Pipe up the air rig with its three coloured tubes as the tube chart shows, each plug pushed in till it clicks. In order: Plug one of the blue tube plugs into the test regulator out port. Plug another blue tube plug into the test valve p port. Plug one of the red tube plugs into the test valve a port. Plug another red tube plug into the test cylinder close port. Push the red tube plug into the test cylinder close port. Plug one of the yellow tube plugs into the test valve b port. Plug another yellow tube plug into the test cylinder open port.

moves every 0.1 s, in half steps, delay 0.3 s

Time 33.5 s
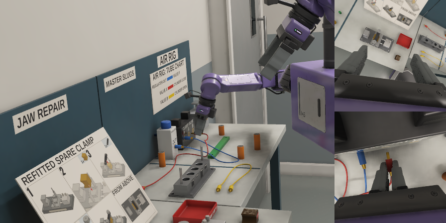C513 R516649772471595512536499593012e610604797 L548549546440579515513492599094e631572533

R470498513
R466498515
R463498515502500507500
R462498516
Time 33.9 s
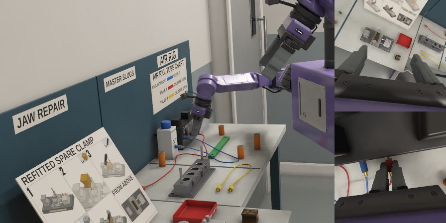C513 R512650773472595511536500593012e606603797 L548549546440579515513492599094e631572533

R462500516 L489502504
R470500513
R481500508504500508500
R494500505504500505500
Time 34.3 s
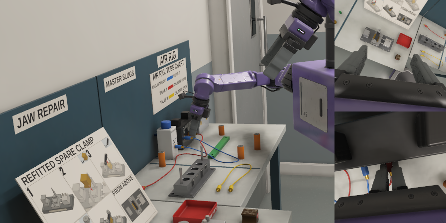C513 R511650774473596510536500593012e604601797 L549549546440579515513491599094e631572533

R502500501
R507498500
R508498499 L497500500
R507498498
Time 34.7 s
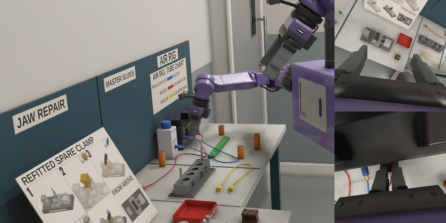C513 R511650774473596511536500593012e604601797 L548549546440579515513492599094e631572533

R507498498
L503500500
R508498499
hold
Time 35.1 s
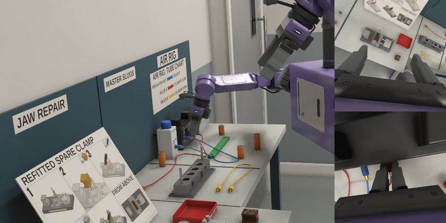C513 R511650774471595512536500593012e606602797 L547549546441579515513492599094e631572533

R508498499500500500518 L503498500
R504498501
R499496502
R496492499 L503500500
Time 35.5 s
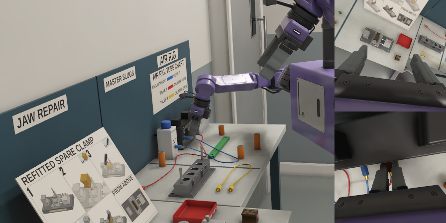C513 R511650774471595511535500594012e606603797 L547549546441579515513492599094e631572533

R499482492
R500464467500492500500
R497452438500482500500
R482464401500468500500
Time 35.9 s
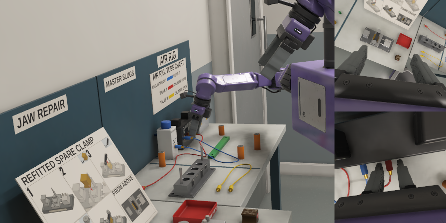C513 R512649774471595511536500593030e606602797 L548549546440579515513492599094e631572533

R465484375500460500500
R455500358500454500500
R452504352500452500500
R452506352498452499500
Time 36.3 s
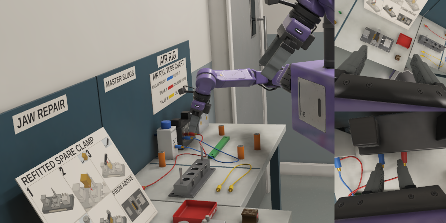C513 R510642762469595508524500597030e602600797 L548549546440579515513492599094e631572533

R452506355497452500500
R448508357497452500500
R447508359499452502500
R443510361499454502500
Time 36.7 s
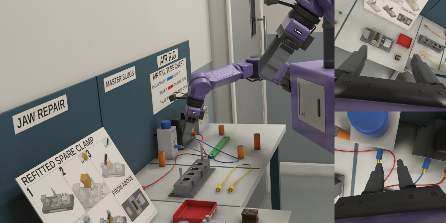C513 R501643737469595500496499600030e584588793 L548549546440579515513492599094e631572533

R443510364497454500500
R441510367497456500500
R438510370497456500500
R436512373499456502500
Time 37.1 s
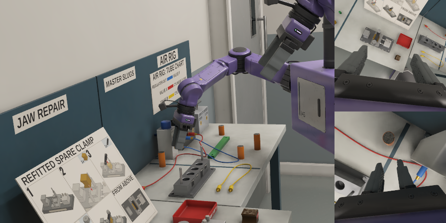C513 R492644713470595491468499595030e565577782 L548549546440579515513492599094e631572533

R435512375498456503500
R433514376496456502500
R434514379497456500500
R436514383499458502500
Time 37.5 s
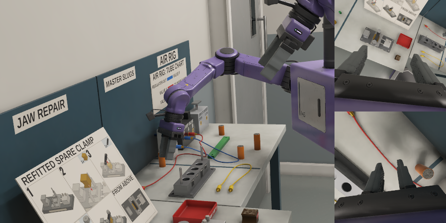C513 R481646690474595484444499583030e549574764 L548549546440579515513492599094e631572533

R441512389499462502500
R452510411498470503500
R466506439498478503500
R480502467
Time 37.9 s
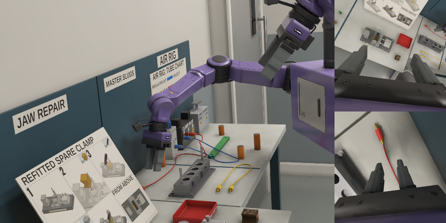C513 R470649670480595477425500566030e539578744 L548549546440579515513492599094e631572533

R490500490499494502500 L500498503
R496500499
hold
hold
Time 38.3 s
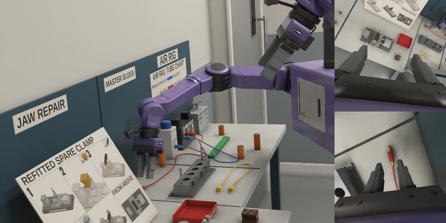C513 R465650659482595474417500556030e536583729 L548549546440579515513492599094e631572533

R495512496
R492524491500498500500
R490540487500496500500
R488548486500496500500
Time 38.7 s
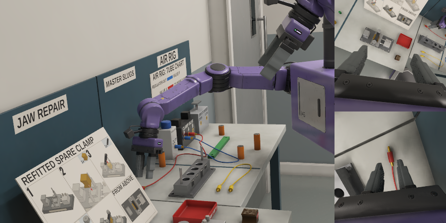C513 R464650659482595474417500556030e536583728 L548549546440579515513492599094e631572533

R491542488
R495530494500498500500
hold
hold
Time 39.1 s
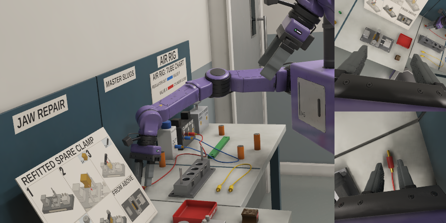C513 R463657657483595473416500554030e536587724 L548549546440579515513492599094e631572533

hold
hold
R500504500500500500470
hold
hold
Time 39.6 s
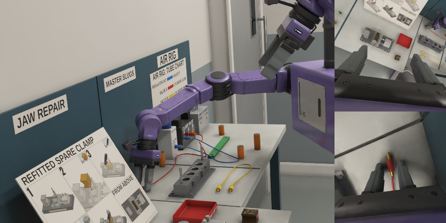C513 R462659656483595473415500553030e536590722 L548549546440579515513492599094e631572533

hold
R499502502
R499492502
R502476504
R511450516500504500500
R523430535500508500500
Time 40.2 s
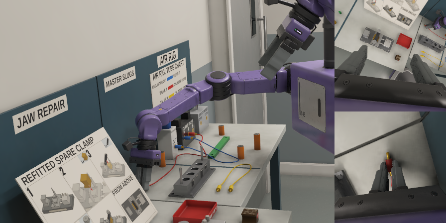C513 R462659656483595473415500553012e536590722 L548549546440579515513492599094e631572533

R546434568500516500500
R566450598500524500500
R579466621498528499500
R583474629500530497500
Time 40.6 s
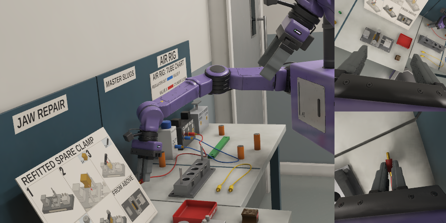C513 R464651660482595474417499556012e536585727 L548549546441579515513491599094e631572533

R583480632500530497500
R580484632501532498500
R576490634501532498500
R574492637502532497500
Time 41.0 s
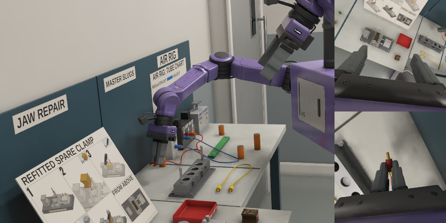C513 R477644680477594476427500569012e542576752 L548549546441579515513492599094e631572533

R570496639501532496500
R569500641501532498500
R566502641501532498500
R566502641501532498500
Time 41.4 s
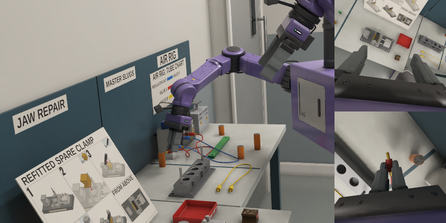C513 R490642703473594481442500581012e557574774 L548549546441579515513491599094e631572533

R566502641501532498500
R568502642501532498500
R568502642501532498500e634594529
R566502644501534498500
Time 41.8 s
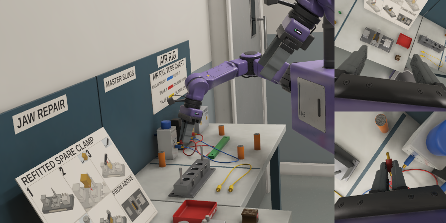C513 R502642728470594486458500591012e577583790 L548549546441579515513491599094e631572533

R568502645502534497500
R568502645502534497500
R568502645502532497500
R568502645501532498500
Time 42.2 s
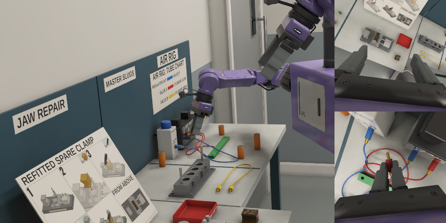C513 R513642752468594491476501597012e601599797 L548549546440579515513492599094e631572533

R566502644501532498500
R565504645501532498500
R561504645501532498500
R558508645501532498500
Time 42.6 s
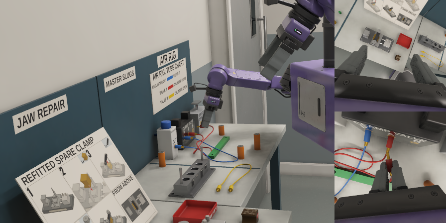C513 R525642776467594498495501600012e621609794 L548549546441579515513492599094e631572533

R552510643503532500500
R549512640503530500500
R542512636503528500500
R537514626501526498500
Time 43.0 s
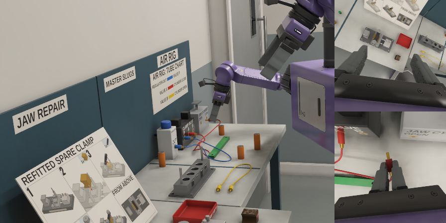C513 R535643801468595504514501599012e633612790 L548549546440579515513492599094e631572533

R528512599501522498500
R518510569501516498500
R509504537
hold
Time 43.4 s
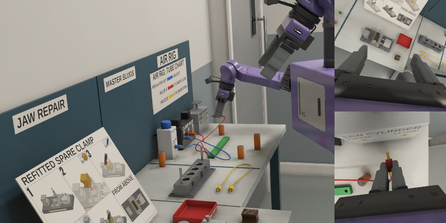C513 R542645824469595509531501595012e635612789 L548549546440579515513492599094e631572533

hold
R500500500
hold
R499502502
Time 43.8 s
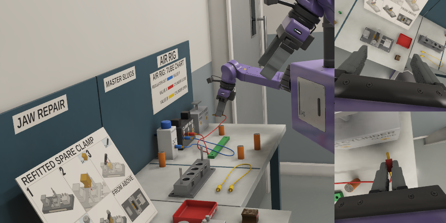C513 R544646831470595511536500593012e635612790 L548549546440579515513492599094e631572533

R493508502
R484514505
R474518508502500501500
R467516510
R469512511
R470504510
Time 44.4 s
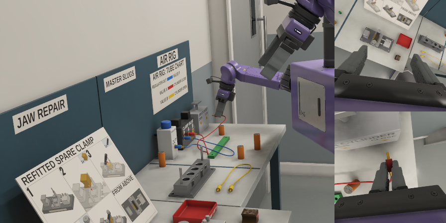C513 R543647831470595511536500593012e634612790 L548549546440579515513492599094e631572533

R474500508
R474498508500500503500
R474498508
R471498508502500504500
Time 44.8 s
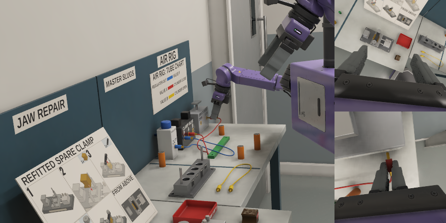C513 R538650833470595512536500593012e629612791 L548549546440579515513492599094e631572533

R467498507
R462498511504500505500
R461498508 L494502501
R460498510504500508500
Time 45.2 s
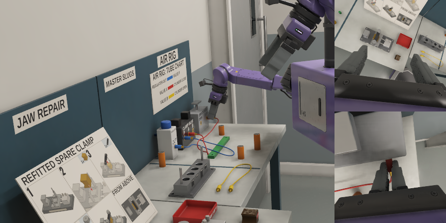C513 R535650834471595511536500593012e626611793 L548549546440579515513492599094e631572533

R458498508 L488502503
R461498508
R479498504504498508500 L485502503
R496498502504498505500
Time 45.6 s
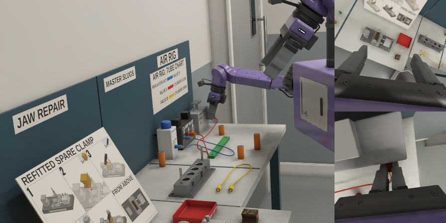C513 R534650834472595511537500593012e623610794 L550549546440579515514491599094e631572533

R506498499502498504500
R511498496 L490504500
R512498494 L494502501
hold
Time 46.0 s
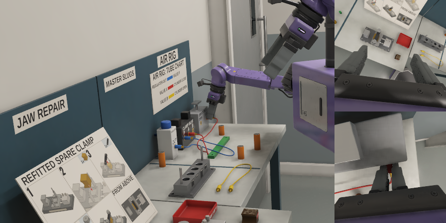C513 R534650835471595511536500593012e624610793 L549548546440579515513492599094e631572533

R512498494499500502500 L500500500
L501500498
L501500498
R514498495
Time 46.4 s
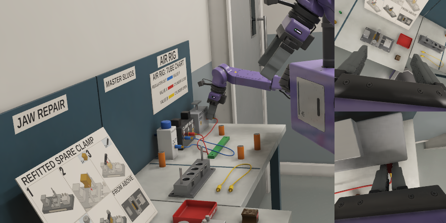C513 R534650835469594512536499593012e626611792 L548549546441579514513492599094e631572533

R512498497497500498510
R508500499 L508500496
R503500500500500497500
R496506499 L504500498
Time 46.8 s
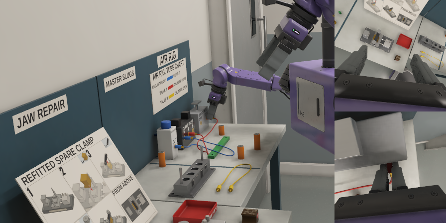C513 R534650835469594512536500593012e626612792 L547549547441579514513492599094e631572533

R498514496 L498500499
hold
R504506495 L504500498
hold
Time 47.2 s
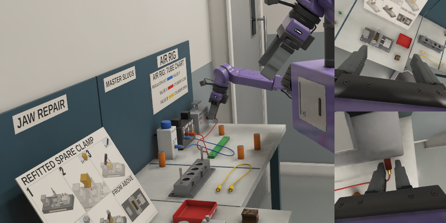C513 R535650835470595512536500593022e626611792 L548549546440579515513492599094e631572533

hold
R500500500 L497500500
R499500502500500500478
R502500501
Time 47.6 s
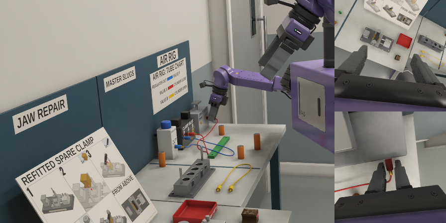C513 R535652834470595512536500593022e627612792 L548549546440579515513492599094e631572533

hold
hold
hold
hold
